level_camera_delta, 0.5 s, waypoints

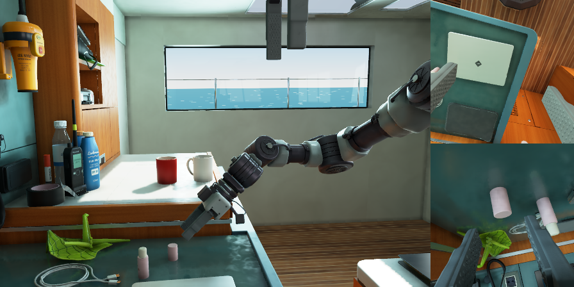R -84 341 840, -71 69 -12, 16 -1 -99, 51. L 98 -75 491, 0 100 0, 8 0 -100, 104. Camera 1248, 0 13 99, 100 1 0

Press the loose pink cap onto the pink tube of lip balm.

R488512498501500499500 L501500500500500500500
